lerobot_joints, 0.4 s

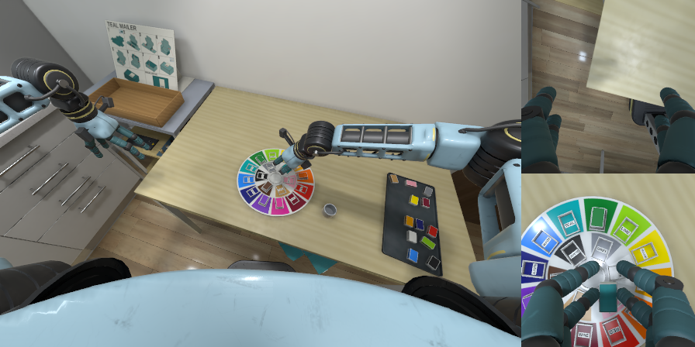R joints 88 38 -110 107 -112 49 -57, 492 -61 89, 30 29 -91, 70 -72 0, 18, tips 19 -17 131, 19 17 131, -19 17 131, -19 -18 131. L joints 107 81 -108 98 -88 88 -73, 439 444 195, 0 0 -100, 0 -100 0, 112, tips 19 66 131, 19 -66 131, -19 -66 131, -19 66 131. Torso joints 679. Base. Camera 122 5 611, 52 3 -85, 5 -100 0
{"right_j1.pos": 87.8, "right_j2.pos": 38.3, "right_j3.pos": -109.7, "right_j4.pos": 106.8, "right_j5.pos": -112.1, "right_j6.pos": 49.0, "right_j7.pos": -56.9, "right_grip.pos": 16, "right_thumb_x.pos": 18.6, "right_thumb_y.pos": -17.0, "right_thumb_z.pos": 131.1, "right_index_x.pos": 18.6, "right_index_y.pos": 17.0, "right_index_z.pos": 131.1, "right_middle_x.pos": -18.6, "right_middle_y.pos": 17.4, "right_middle_z.pos": 131.0, "right_ring_x.pos": -18.6, "right_ring_y.pos": -17.8, "right_ring_z.pos": 131.4, "left_j1.pos": 106.9, "left_j2.pos": 81.4, "left_j3.pos": -108.2, "left_j4.pos": 98.5, "left_j5.pos": -87.9, "left_j6.pos": 88.1, "left_j7.pos": -73.3, "left_grip.pos": 100, "left_thumb_x.pos": 18.6, "left_thumb_y.pos": 66.1, "left_thumb_z.pos": 131.0, "left_index_x.pos": 18.6, "left_index_y.pos": -66.1, "left_index_z.pos": 131.0, "left_middle_x.pos": -18.6, "left_middle_y.pos": -66.1, "left_middle_z.pos": 131.0, "left_ring_x.pos": -18.6, "left_ring_y.pos": 66.1, "left_ring_z.pos": 131.0, "t1.pos": 679.2, "forward.pos": 0.0, "left.pos": 0.0, "turn_left.pos": 0.0}

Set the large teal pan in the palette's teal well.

{"right_j1.pos": 83.5, "right_j2.pos": 17.8, "right_j3.pos": -105.5, "right_j4.pos": 85.3, "right_j5.pos": -100.3, "right_j6.pos": 47.4, "right_j7.pos": -78.2, "right_grip.pos": 16, "right_thumb_x.pos": 18.6, "right_thumb_y.pos": -17.1, "right_thumb_z.pos": 131.1, "right_index_x.pos": 18.6, "right_index_y.pos": 16.7, "right_index_z.pos": 131.2, "right_middle_x.pos": -18.6, "right_middle_y.pos": 12.4, "right_middle_z.pos": 130.0, "right_ring_x.pos": -18.6, "right_ring_y.pos": -11.8, "right_ring_z.pos": 129.4, "left_j1.pos": 106.9, "left_j2.pos": 81.4, "left_j3.pos": -108.2, "left_j4.pos": 98.5, "left_j5.pos": -87.8, "left_j6.pos": 88.2, "left_j7.pos": -73.4, "left_grip.pos": 100, "left_thumb_x.pos": 18.6, "left_thumb_y.pos": 66.1, "left_thumb_z.pos": 131.0, "left_index_x.pos": 18.6, "left_index_y.pos": -66.1, "left_index_z.pos": 131.0, "left_middle_x.pos": -18.6, "left_middle_y.pos": -66.1, "left_middle_z.pos": 131.0, "left_ring_x.pos": -18.6, "left_ring_y.pos": 66.1, "left_ring_z.pos": 131.0, "t1.pos": 679.1, "forward.pos": 0.0, "left.pos": -0.1, "turn_left.pos": 0.0}
